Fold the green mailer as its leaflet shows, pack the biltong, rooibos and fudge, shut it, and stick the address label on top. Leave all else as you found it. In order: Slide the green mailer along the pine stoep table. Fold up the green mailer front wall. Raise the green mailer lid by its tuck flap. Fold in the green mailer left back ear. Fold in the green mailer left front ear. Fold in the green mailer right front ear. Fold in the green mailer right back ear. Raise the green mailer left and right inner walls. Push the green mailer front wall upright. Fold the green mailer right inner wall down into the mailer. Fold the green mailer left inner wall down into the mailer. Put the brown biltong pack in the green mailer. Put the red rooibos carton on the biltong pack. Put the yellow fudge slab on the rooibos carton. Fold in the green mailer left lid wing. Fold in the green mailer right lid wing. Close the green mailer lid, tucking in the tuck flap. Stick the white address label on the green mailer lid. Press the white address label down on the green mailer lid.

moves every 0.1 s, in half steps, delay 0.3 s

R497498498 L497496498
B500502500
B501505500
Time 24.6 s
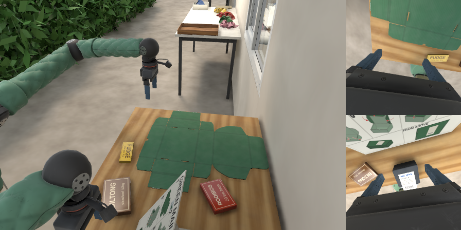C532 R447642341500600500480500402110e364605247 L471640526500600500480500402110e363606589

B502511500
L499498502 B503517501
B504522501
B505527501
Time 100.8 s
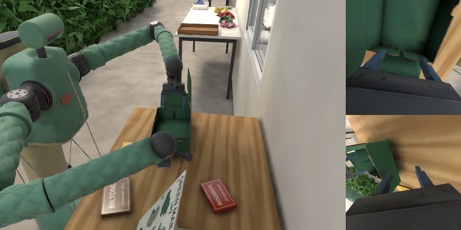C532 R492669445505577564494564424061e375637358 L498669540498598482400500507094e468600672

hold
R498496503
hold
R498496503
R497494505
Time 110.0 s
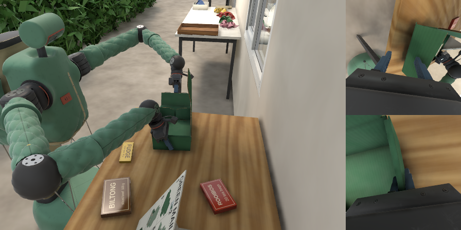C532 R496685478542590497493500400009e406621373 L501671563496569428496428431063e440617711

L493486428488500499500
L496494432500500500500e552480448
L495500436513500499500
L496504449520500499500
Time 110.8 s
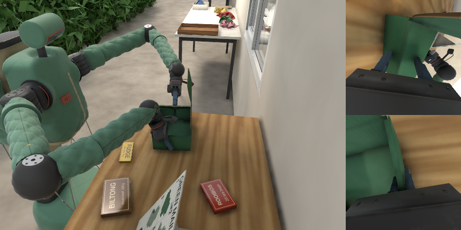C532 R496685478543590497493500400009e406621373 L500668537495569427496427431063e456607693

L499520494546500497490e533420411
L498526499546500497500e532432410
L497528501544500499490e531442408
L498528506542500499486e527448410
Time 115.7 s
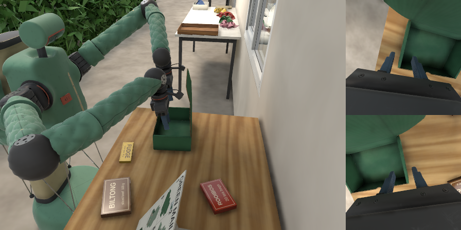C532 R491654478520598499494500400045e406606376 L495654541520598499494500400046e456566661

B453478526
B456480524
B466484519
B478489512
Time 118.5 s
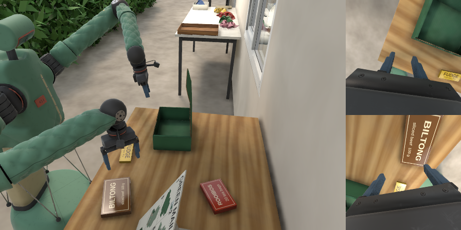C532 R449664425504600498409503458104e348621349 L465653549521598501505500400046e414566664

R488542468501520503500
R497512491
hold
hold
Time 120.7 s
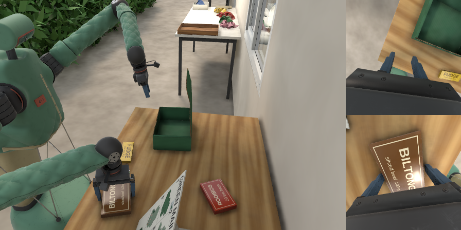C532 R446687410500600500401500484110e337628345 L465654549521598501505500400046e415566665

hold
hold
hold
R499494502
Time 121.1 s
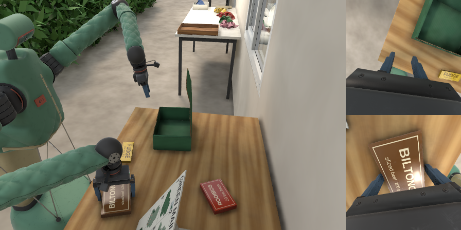C532 R446687410500600500401500484106e337629345 L465654549521598501505500400046e415566664

R497480501
R496460502
R498432503
R499416502
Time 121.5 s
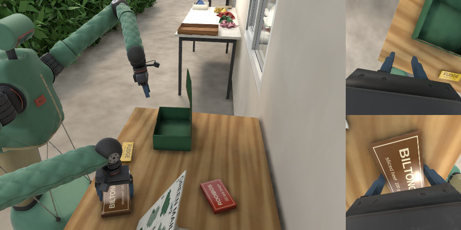C532 R446686410500600500401500484097e337628345 L465654549521598501505500400046e415566664

R499438502
hold
hold
hold
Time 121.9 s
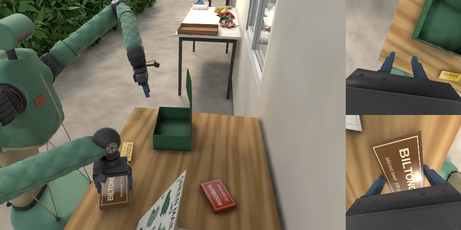C532 R446673410501600501401501484097e337626346 L465653549521598501505500400046e415566665

R504456515
R512420532498502499500e546472514
R528430562498504499500e574464523
R540468587500506500500e592468531
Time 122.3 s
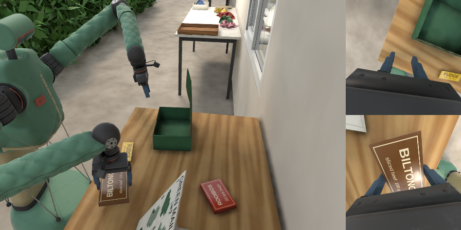C532 R446672410500600501401500484097e338626346 L465654549521598501505500400046e415566665

R546490599499506502500e602470538
R550496601500506500500e603472544
R548494600501508498500e598478545
R545492601501508498500e597480549
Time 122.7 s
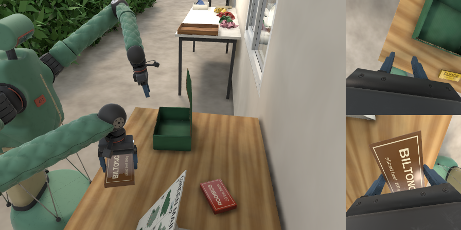C532 R453660425500600500401500487097e355618351 L465654549521598501505500400046e415566665

R545494601500506500500e598480555
R547496602500506500500e598478562
R547496602501506498500e597482568
R549494603501506498500e594486571
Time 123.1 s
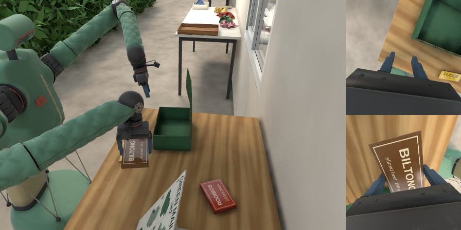C532 R464660446500600500400500493097e375613361 L465653549521598501505500400046e415566664

R547492605501506498500e592486574
R545494601500508500500e589488579
R547496602498508499500e585490582
R549496603499506497500e583492588
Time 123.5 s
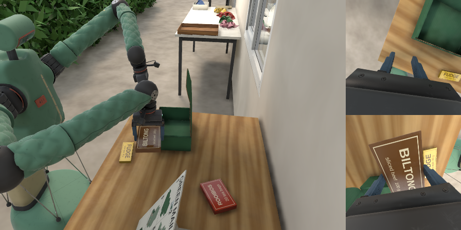C532 R476660467500600500400500497097e394608375 L465653549521598501505500400046e414566664

R549494603501506498500e578494589
R547496602501508498500e575500592
R545506598501506498500e569506590
R541524589500506500500e563514586
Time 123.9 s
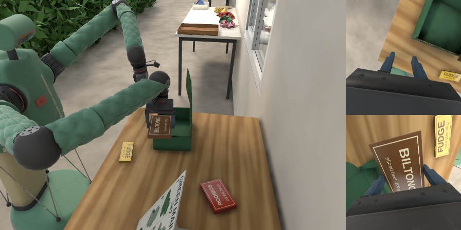C532 R487660489500600500400500503097e411605392 L465654549521598501505500400046e414566664

R527560557e546534557
R510586524e526548525
R501586503501500498500e516550508
R497566498e511540505
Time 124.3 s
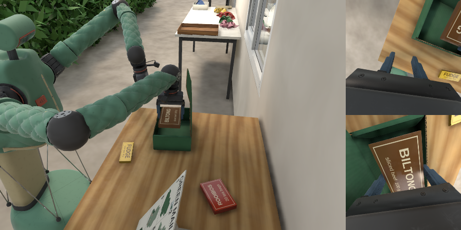C532 R497664509499600500400499508097e423607407 L465654549521598501505500400046e414566664

R497546498
R498532499
R498518499
R498510499500500500513
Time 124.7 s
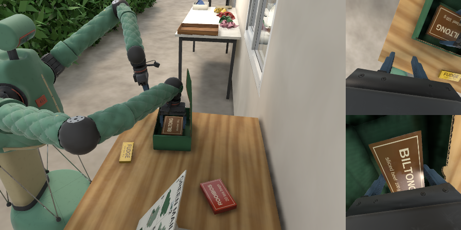C532 R497681510500600500400500508097e424614407 L465653549521598501505500400046e414565664

R497502501
hold
hold
R498498499
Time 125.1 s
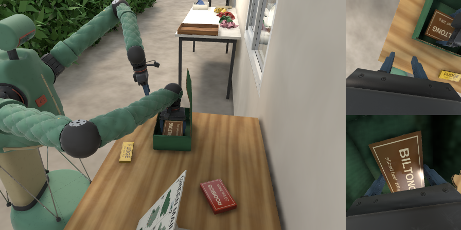C532 R497686510500600500400500508101e425616407 L465654549521598501505500400046e414566664

hold
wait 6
R497452498
R498406499
R497386501
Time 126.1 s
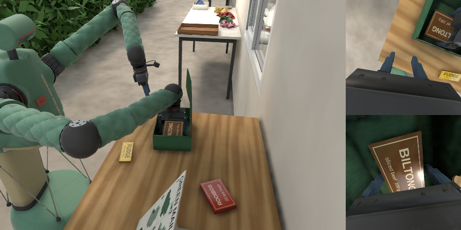C532 R497686510500600500400500508110e425616407 L465654549521598501505500400046e414566664

R491394496e494458506
R460422470500496500500e475466473
R424454441500492500500
R409472421500490500500
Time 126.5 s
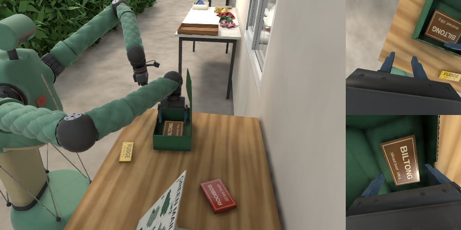C532 R497665509500600500400500508110e422607407 L465653549521598501505500400046e414566664

R413476414500490500500
R440484404500488500500
R471488389499486502500e437516429
R507494386499486502500e447518442
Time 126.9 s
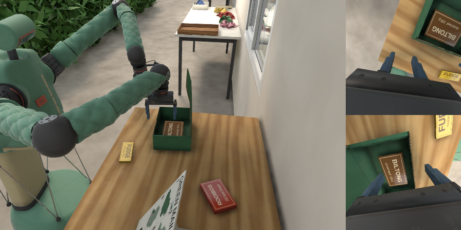C532 R480658495501600500400501501110e409604390 L465653549521598501505500400046e414566664

R531498386499488502500e458522455
R542502388499488502500e469524467
R546502389500488500500e475522473
R547502392500486500500e480520479
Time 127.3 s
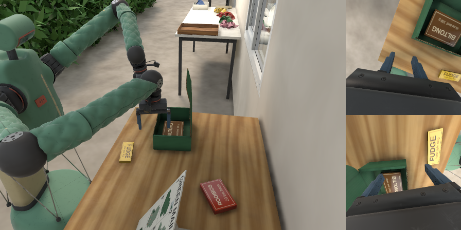C532 R479657471500600500400500491110e396607376 L465653549521598501505500400046e414566664

R547502394498486499500e487516487
R557504398498488499500e498514496
R568506406498490499500
R584510419498492499500
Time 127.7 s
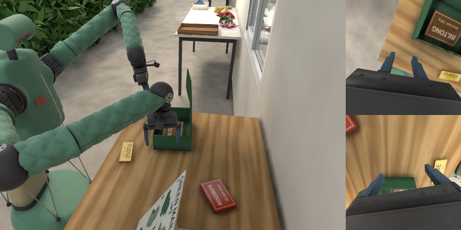C532 R489658447500600501402500481110e389611370 L465654549521598501505500400046e414566664

R595514431498492499500
R602516439498492499500
R603516444498494499500e570512557
R605516445498494499500e572510565
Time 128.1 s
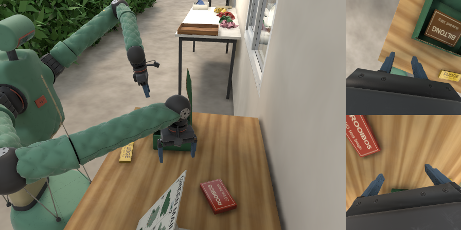C532 R507661428500600501403500475110e393613373 L465653549521598501505500400046e414566665

R601522448499494497500e577516572
R584544458
R567556468497498498500
R536540483497498498500
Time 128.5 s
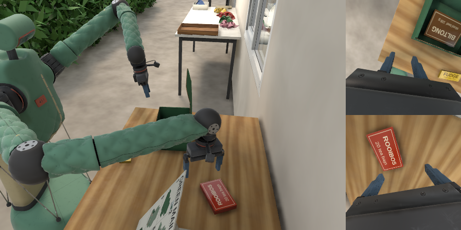C532 R528665415499600501405499470110e405615383 L465654549521598501505500400046e414566664

R511512498
hold
hold
hold
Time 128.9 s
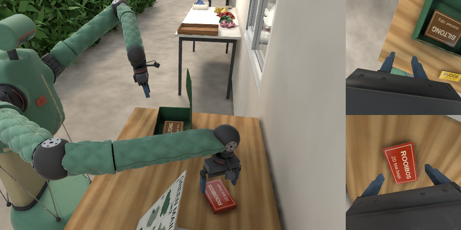C532 R538674409500600500405500469110e411619389 L465654549521598501504500400046e414565664

hold
R499498504
R501498506
R499496504
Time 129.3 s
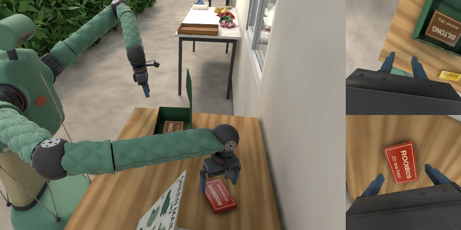C532 R538674410500600500405500469110e412619389 L465654549521598501505500400046e414566664

hold
hold
hold
R496522502
R497546501500502500500
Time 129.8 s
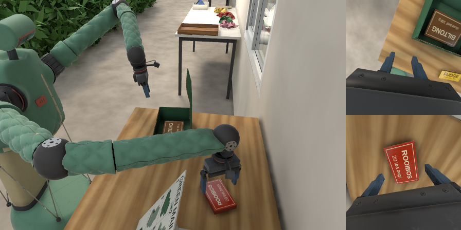C532 R538674410500600500405500469110e412619389 L465653549521598501505500400046e414566664

R497550501
R499538502
R497526501
R497512501
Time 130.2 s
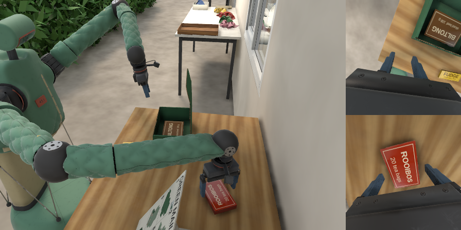C532 R538682410500600500405500470110e412623389 L465654549521598501505500400046e414566664

hold
hold
R498496503500500500463
hold
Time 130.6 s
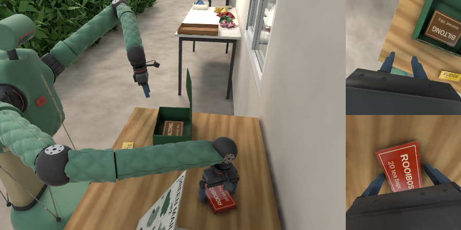C532 R538687410500600500405500470110e412625389 L465653549521598501505500400046e414565664

hold
R497496501
hold
hold
R499494502
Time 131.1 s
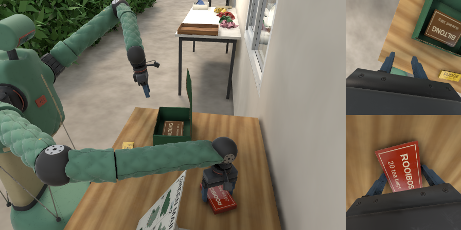C532 R538687410500600500405500470082e412625389 L465654549521598501505500400046e414566664

R499480502
R498460503
R496430502
R496414502
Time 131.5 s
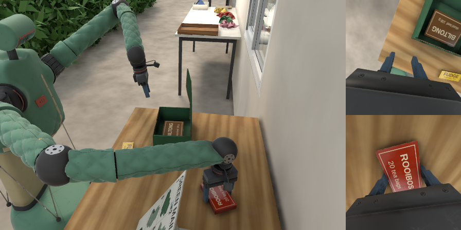C532 R538686410500600500405500470082e412624389 L465654549521598501505500400046e414566664

R497436501
R499476502
R499496502
hold
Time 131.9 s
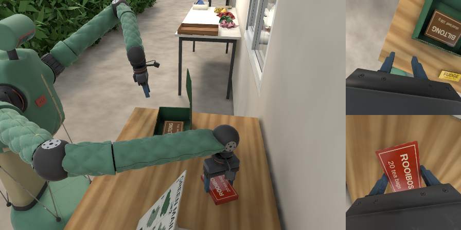C532 R538672410500600500405500470082e412619389 L465653549521598501505500400046e414565664

hold
hold
R496492502
R494492501
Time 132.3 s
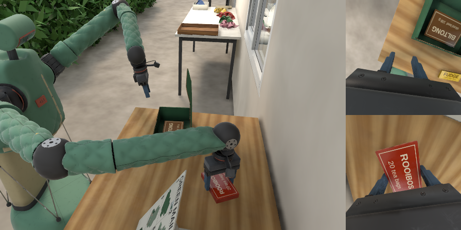C532 R538672410500600500405500470082e412619389 L465654549521598501505500400046e414566664

hold
hold
hold
R483454510e503480509
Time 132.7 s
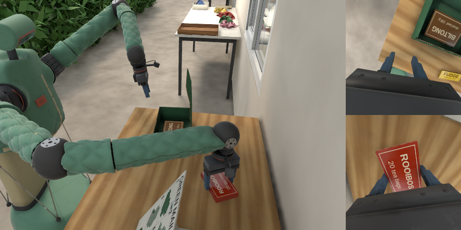C532 R537671410500600500405500470082e411619389 L465653549521598501505500400046e414566664

R461418522500502500500e489466495
R430426539500504500500
R405472551500504500500
R393492558502506501500
R392496560502506501500
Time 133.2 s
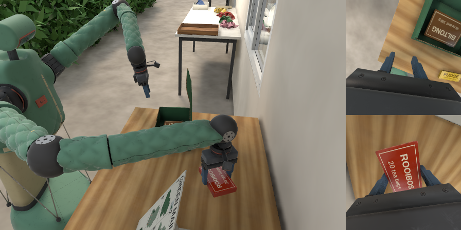C532 R532661413500600500404500471082e406613384 L465654549521598501505500400046e414566665

R390496563501506503500e455500462
R393496565501508503500
R406496581502510501500
R423496595502510501500
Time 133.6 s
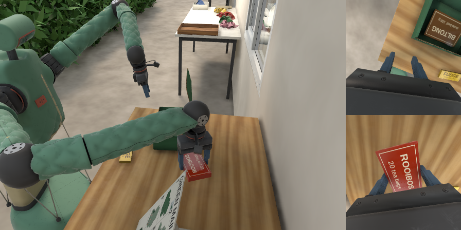C532 R510660425501600499403501474082e393612372 L465654549521598501505500400046e414566664

R449494611501512503500e531492526
R467496620501514503500e548490540
R472496626502514501500e553490546
R473496622500512500500e554490549
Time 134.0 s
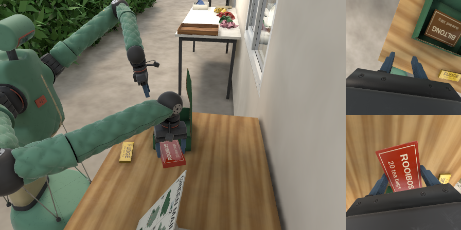C532 R492660443501600500402501481082e390611371 L465653549521598501505500400046e414566665

R472494623500514500500e558488556
R477494620500514500500e559490559
R490496621500514500500e565490571
R509496619500514500500e570492582
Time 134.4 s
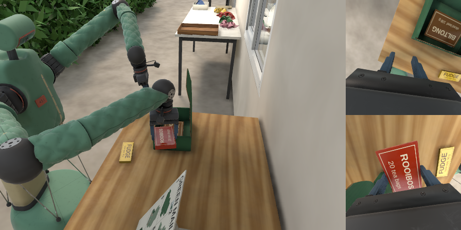C532 R487659469500600499400500491082e400608380 L465654549521598501505500400046e414566664

R534496615503512499500e576496595
R551504607503512499500e574502598
R545536576500510500500
R530570549
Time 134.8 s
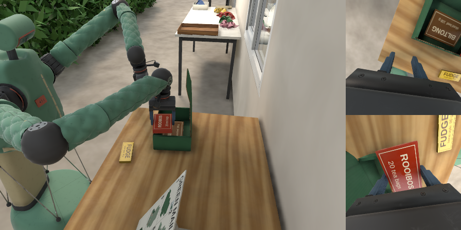C532 R488659495500600500400500502082e414604396 L465654549521598501505500400046e414566664

R513576521501502498500
R503566502
R498546499
R498532499
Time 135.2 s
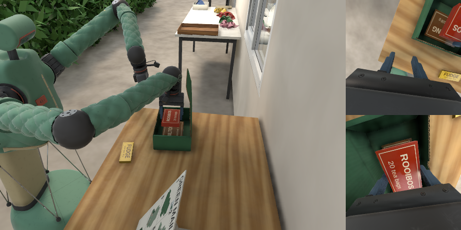C532 R497670510499600500400499508082e423610407 L465654549521598501505500400046e414566664

R497520501
R498510499500500500517
R498504499
hold
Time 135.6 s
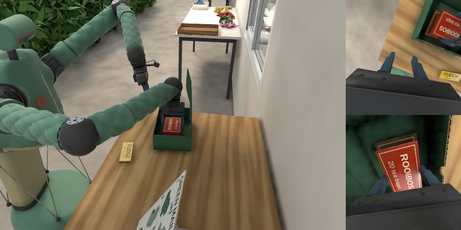C532 R497679510500600500400500508082e424614407 L465653549521598501505500400046e414566664

hold
hold
hold
hold
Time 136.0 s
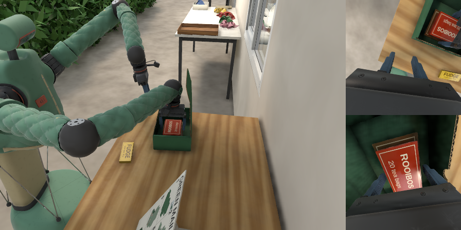C532 R497681510500600500400500508099e424614407 L465654549521598501505500400046e414566664

hold
R499498497
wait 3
R499462502e503484509 L488504453503526502505
R497424501 L476512407506554506511
R498406499 L471516386507564507500e566522414
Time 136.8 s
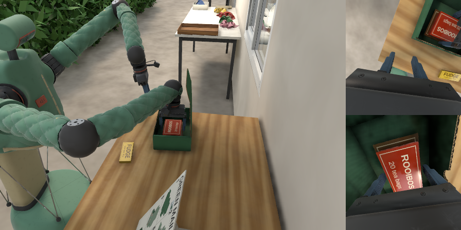C532 R497681509500600500400500508099e424615407 L465654549521598501505500400046e414566664

R495414489 L473516387506564506506e561526411
R480434455 L473514387504564508500e560530408
R463458412 L472516392504564508505e557534408
R463470388 L471516389506564506500e555538404
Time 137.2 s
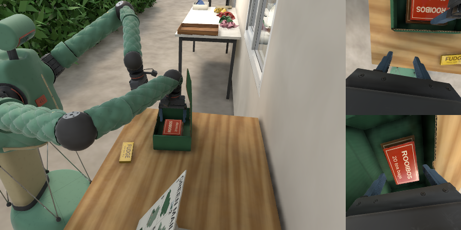C532 R497664509500600500400500508099e422606407 L460657528516599498462504408063e425568648

R472470384 L470514390506562506506e550542401
R482470384 L471514393506564506500e547546399
R490470387 L473516397504564508505e542546398
R494468385 L473516397504564508500e539548393
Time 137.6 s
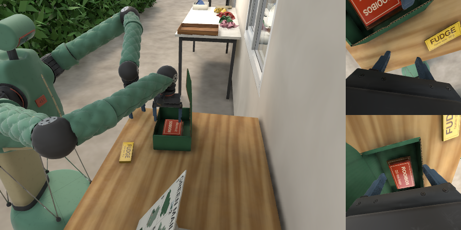C532 R490657487500600500400500508099e409605390 L453661504509600497423505436074e435573627

R495470386 L475520398506560506504e534552393
R499470384 L476542414504552505500e530560402
R508470385498500499500 L481558436502540504500e526562423
R522468389 L490542469501522503500
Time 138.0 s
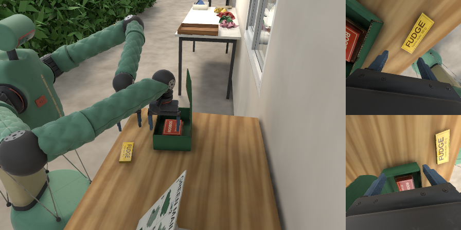C532 R488651462500600501400500508099e395605376 L448665481502600499403502478083e442581605

R527470400 L497512493
R518480437
hold
hold
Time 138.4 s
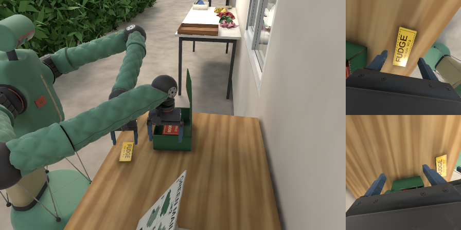C532 R492645437500600501400500508099e386607369 L445674472499600500400499497083e445588595

R499496502
hold
hold
R498496503 L499496502
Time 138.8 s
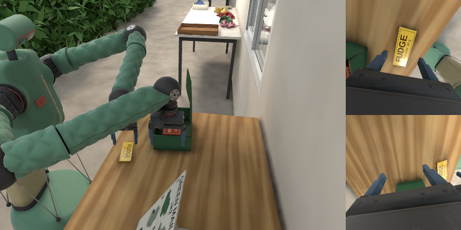C532 R493645434500600500400500508099e386607369 L445674472499600500400499496083e445588595

R498496506
L499496502
hold
hold
L500524500
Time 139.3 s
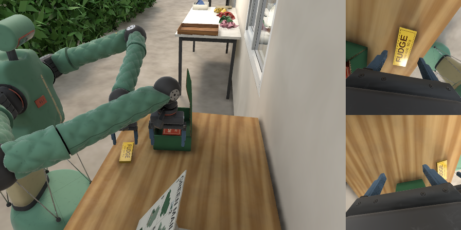C532 R493645435500600500400500508099e386607369 L445674472499600500400499496083e445588595

L500552500499502497500
L499554502e511536483
L499540502e509528487
L499524502500500500500e508524488
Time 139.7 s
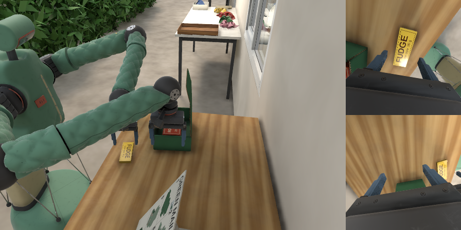C532 R493645435500600500400500508099e386607369 L446677472500600500400500496083e446592594

L499516502
L499506502
hold
L498496503500500500460
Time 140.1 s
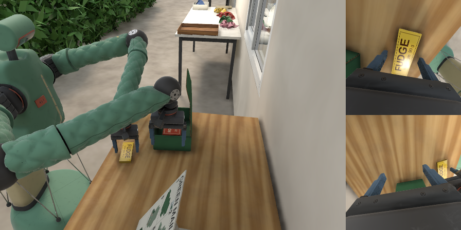C532 R493645435500600500400500508099e386607369 L446686472500600500400500497083e447594593

L498496503500500500460
L499496502500500500460
L499498502500500500460
L497498501500500500481
